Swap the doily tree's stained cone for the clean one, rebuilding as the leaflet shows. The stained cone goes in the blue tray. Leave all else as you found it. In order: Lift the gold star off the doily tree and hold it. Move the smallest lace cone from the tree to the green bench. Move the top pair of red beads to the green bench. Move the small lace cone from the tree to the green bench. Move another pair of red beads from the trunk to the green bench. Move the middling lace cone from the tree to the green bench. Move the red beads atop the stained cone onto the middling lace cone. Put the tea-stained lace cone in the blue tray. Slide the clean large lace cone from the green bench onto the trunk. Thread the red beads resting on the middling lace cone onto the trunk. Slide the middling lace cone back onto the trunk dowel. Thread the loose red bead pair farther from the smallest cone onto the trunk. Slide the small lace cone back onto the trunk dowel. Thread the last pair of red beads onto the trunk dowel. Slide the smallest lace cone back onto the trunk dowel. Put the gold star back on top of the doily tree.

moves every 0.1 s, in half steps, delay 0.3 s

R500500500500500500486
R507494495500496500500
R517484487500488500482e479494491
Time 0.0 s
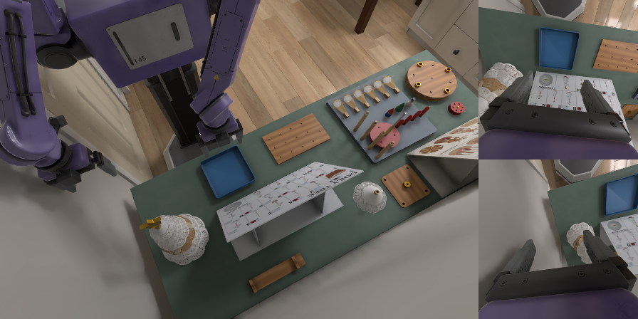C566 R404653304500600500592500540094e404554375 L483674336500600500592500540094e511564393

R531470478500476500500e462488486
R539456472500468500485e455486480
R544448469500460500500e461490481
R544442469500456500486
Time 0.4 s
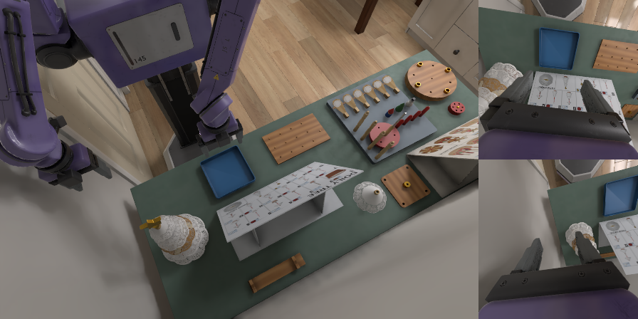C566 R406651303500600500590500544065e404553375 L483674336500600500592500540094e511564393

R545442471500454500500
R543442470500454500500
R543446472500454500500
R541446472500454500500
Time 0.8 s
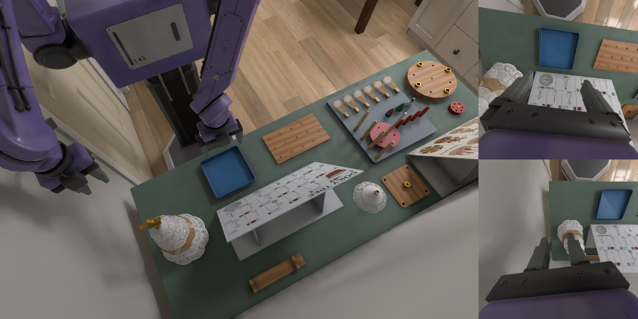C566 R413642297500600500577500564036e397552372 L483674336500600500592500540094e511564393

R540448474500454500500
R540450474500454498500
R542452474500454498500
R543454472500454500500
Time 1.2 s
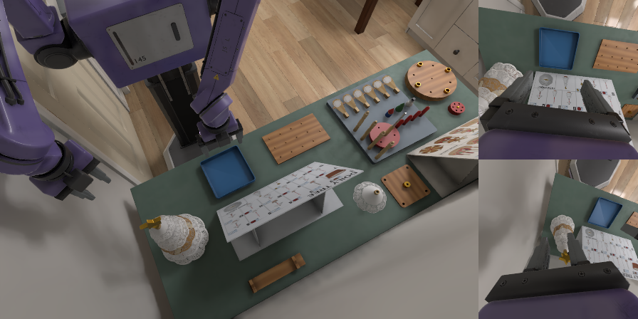C566 R421632292499600500555500583036e394552368 L483674336500600500592500540094e510564393

R543456470500454500500
R544460469500454500500
R548468467500454500500
R551480464498454500500
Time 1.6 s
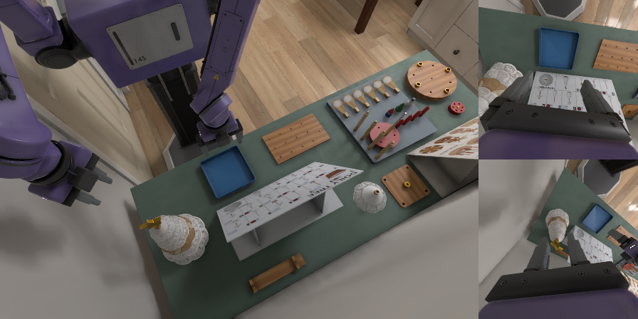C566 R428623288500600500529500596036e393553363 L483674336500600500592500540094e510564393

R548502465498454500500
R544528469500454498500
R534552477500454498500
R524570485500454500500
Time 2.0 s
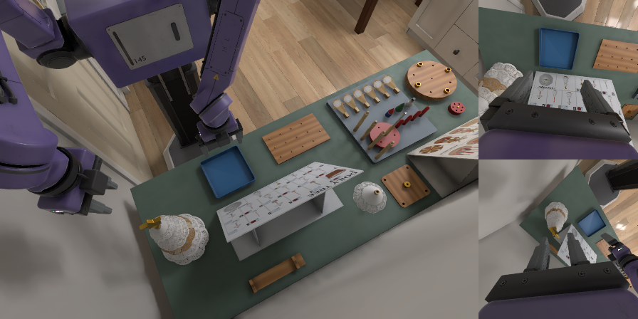C566 R437618282499600500501500600036e394557355 L483674336500600500592500540094e510564393

R514576493498456500500e508514483
R506576499498460500500
R502568502498468500500
R500560502500480500500
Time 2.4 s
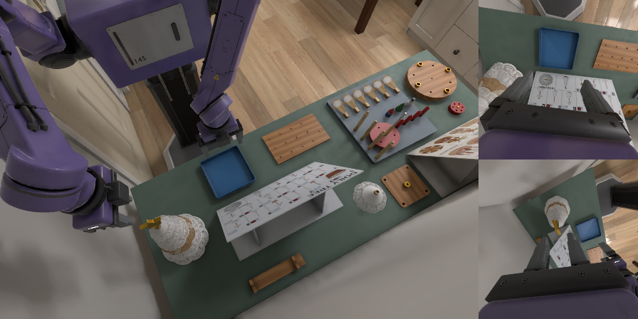C566 R443627277499600500473499596036e396561347 L483674336500600500592500540094e510564393

R500544502500490500500
hold
hold
hold
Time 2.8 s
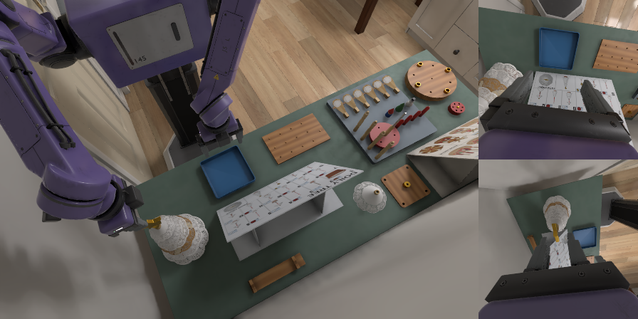C566 R443639278499600500456500590036e397563345 L483674336500600500592500540094e511564393

hold
hold
R502520498
R505540495
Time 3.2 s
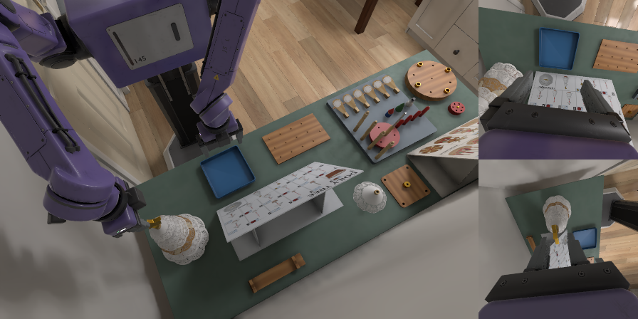C566 R443641278500600500455500589036e397564344 L483674336500600500592500540094e511564393

R507556495
R508558493
R507550495
R505540497
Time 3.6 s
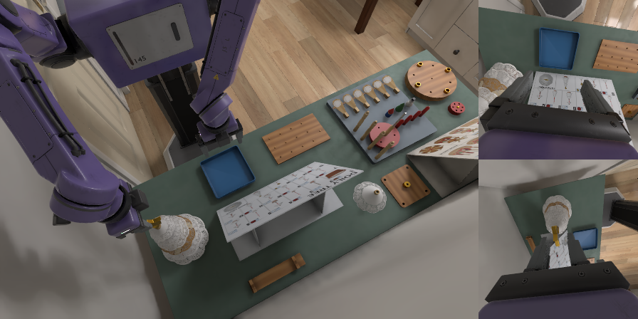C566 R444645277500600500455500589036e398565343 L483674336500600500592500540094e511564393

R502524498
R500510500
hold
hold
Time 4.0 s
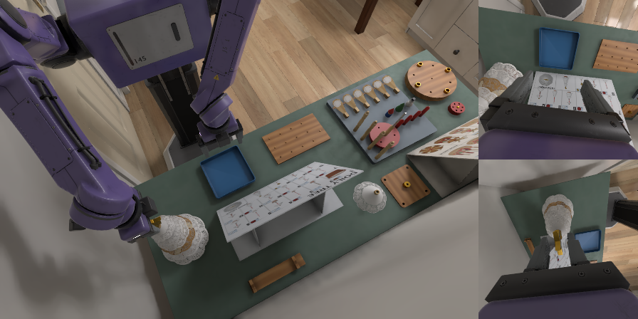C566 R445654276500600500455500589036e400568340 L483674336500600500592500540094e511564393

hold
R500500500500500500464
hold
hold
hold
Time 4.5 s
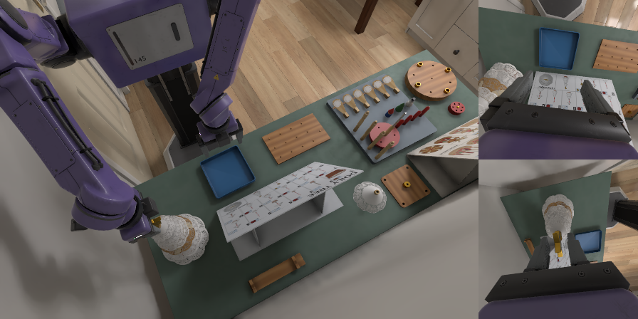C566 R445654276500600500455500589036e400568340 L483674336500600500592500540094e511564393

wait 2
R500492500
R500482500
R500464500
R500446502500498500500
R497424497497490503500
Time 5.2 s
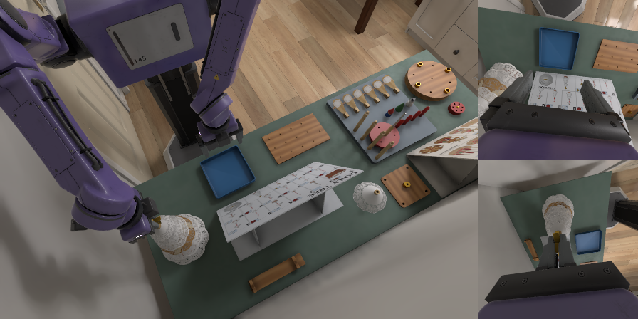C566 R445654276500600500455500589010e400568340 L483674336500600500592500540094e511564393

R493404492497482505500
R489386485494474509500
R486376481494470511500
R485372476491468512500
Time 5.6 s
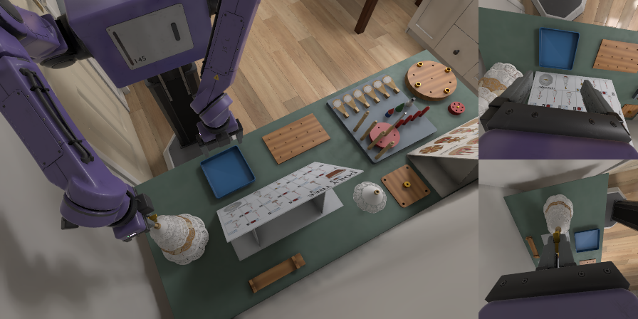C566 R445646276499600499454500589010e399566342 L483674336500600500592500540094e511564393

R483372474491468514500
R483374474491468512500
R485378476491470512500
R486394479492474509500
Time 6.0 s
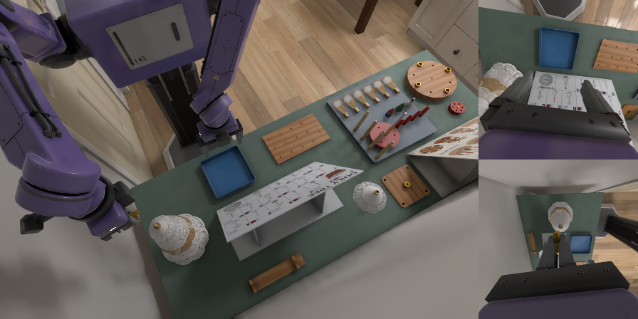C566 R442625273494600495439501579010e397564344 L483674336500600500592500540094e511564393

R489414483492480507500
R492446488
hold
R500496498500498502500
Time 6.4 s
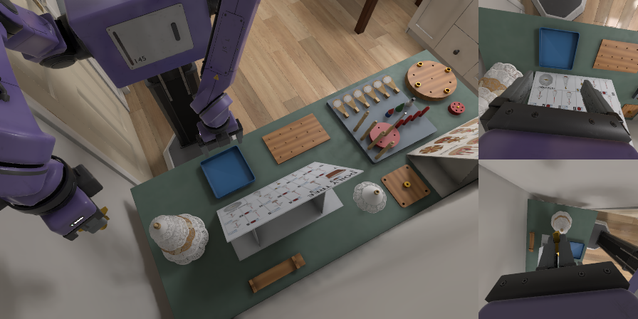C566 R440603269489599487426500567010e398565343 L483674336500600500592500540094e511564393

hold
hold
hold
L494502501500504500500
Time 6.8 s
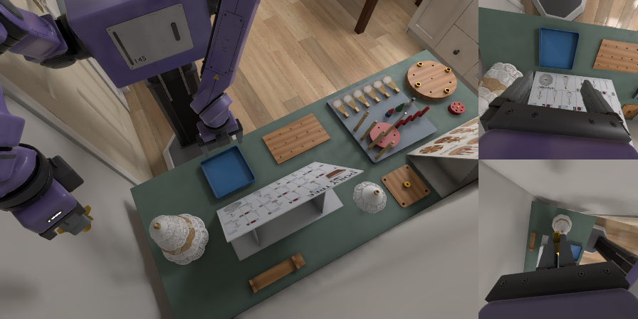C566 R439596267488598485422500563010e399567342 L483674336500600500592500540094e510564393

L480506498500514500500e506510489
L458512495500530500500e513524476
L435516490498546502500e524540464
L412516483493558505500e531554453
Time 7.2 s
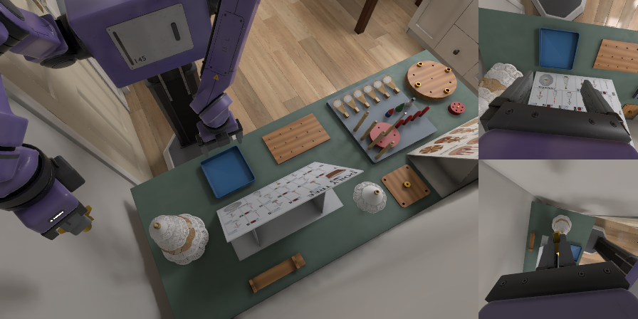C566 R439596267488598485422500562010e400567342 L482674336500600500592500539094e510564393

L391510472486568507500e536570446
L378496459479572512500e539586445
L371478443468572514500e540600445
L375456426457564517500e541610452
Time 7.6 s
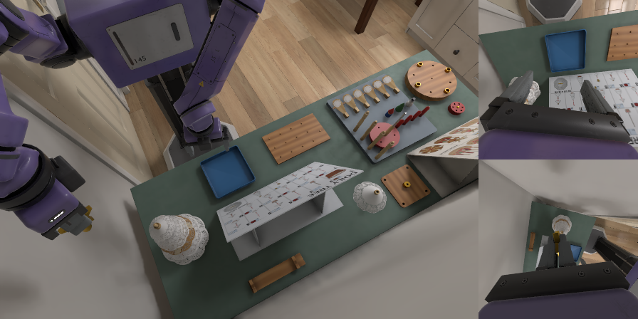C566 R439596267488598485422500562010e400567342 L470677334499600498599502511094e514570388

L389434408449552520500e542618458
L415414394442536522500e540624468
L450402383440520522500e537620479
L487400381443506518500e531614488
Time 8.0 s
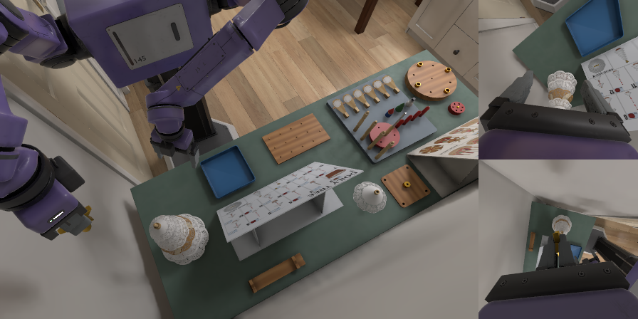C566 R439596267488598485422500563010e400567342 L448673324487597482595507468094e520586378

L521408384450494516500e529606498
L545422397457486511500e524594503
L555442416465484509500e517576508
L550460439476486505500e511556506
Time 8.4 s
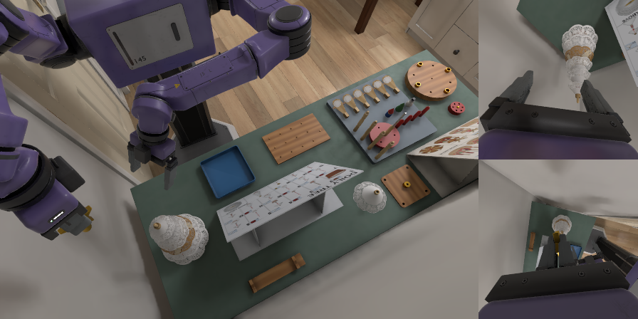C566 R439596267488598485422500563010e400567342 L440656304472584453589504455094e526607373

L534476464485490503500e509530506
L518488483e503514503
hold
hold
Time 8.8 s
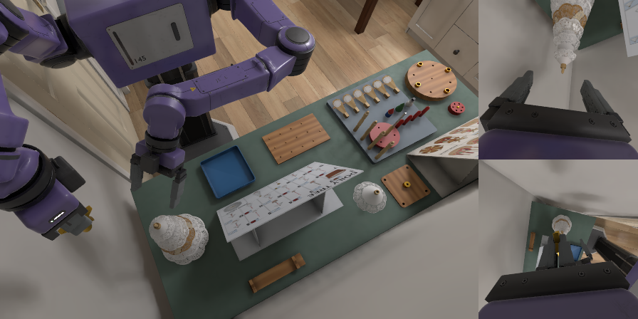C566 R439596267488598485422500563010e400567342 L447647291473573437592501461094e529621374

hold
L498502500500500500481
L494512489
L491526477500500500475
L485540466
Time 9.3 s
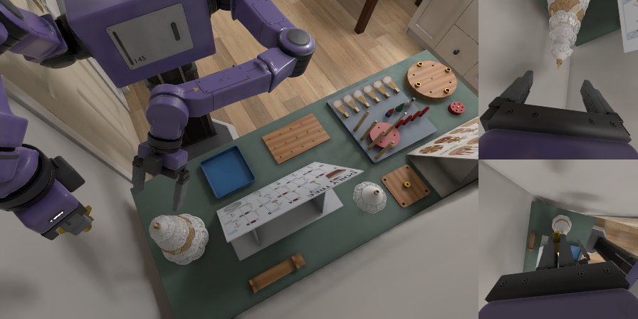C566 R439596267488598485422500563010e400567342 L450645289474571434593500463094e530623374

L482544459500500500481
L484542462e467524483
L486534468
L494520482
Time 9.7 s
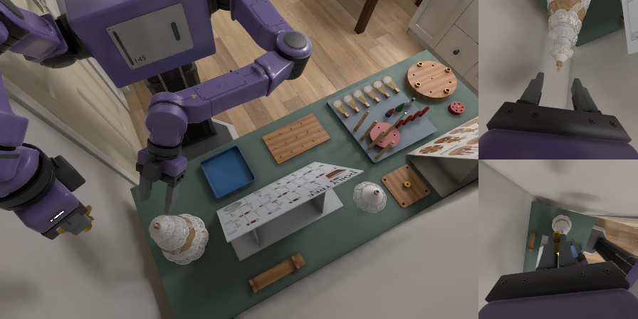C566 R439596267488598485422500563010e400567342 L448649285474571434593500463055e527624373

L497508493
hold
hold
L500500500
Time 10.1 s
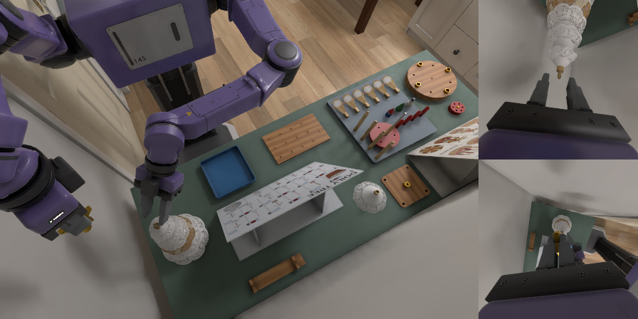C566 R439596267488598485422500563010e400567342 L446655279474571435593500463036e523628370

L498502498
L495514487
L493526476
L492532472
L493528474
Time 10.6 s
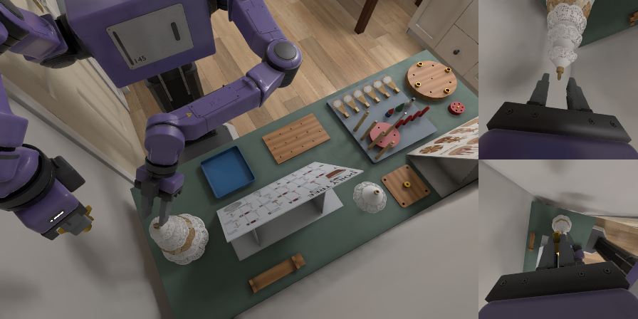C566 R439596267488598485422500563010e400567342 L446656279474571434593500463036e523628370

L495518485
hold
hold
L500498502
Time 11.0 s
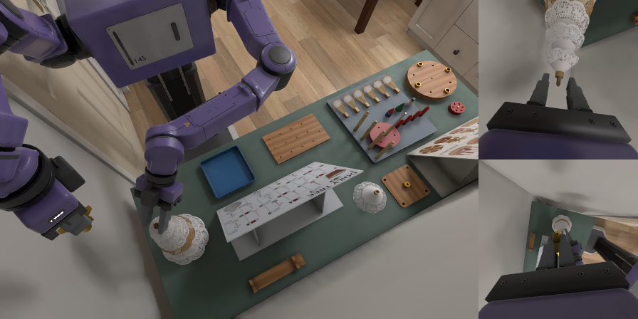C566 R439596267488598485422500563010e400567342 L444660275474571435593500463036e519629369

L500498502500498500464
hold
L498500500
hold
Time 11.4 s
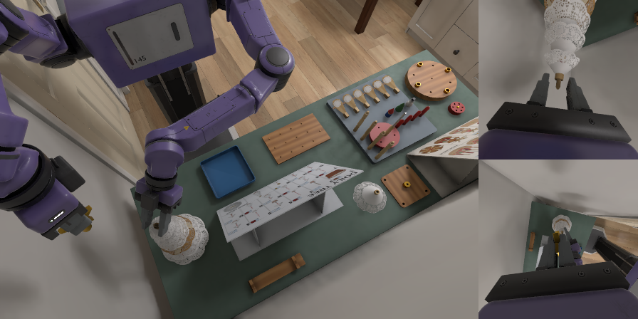C566 R439596267488598485422500563010e400567342 L444661274474571434593500463036e518630368

L500500500
hold
hold
L500476500e500496500
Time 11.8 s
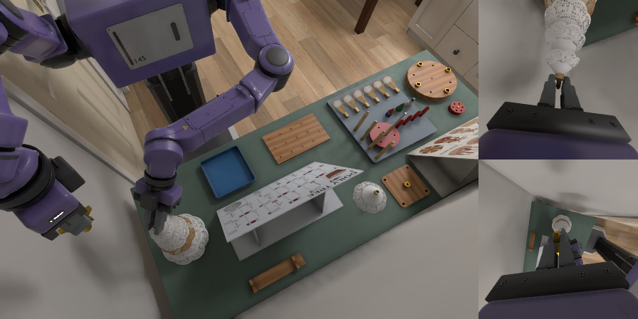C566 R439596267488598485422500563010e400567342 L444661274475571434593500464016e518630368

L500450500e498484498
L500416500e497466495
L493402505500502500500e495456495
L468416526500504500500
L438450548500506500500
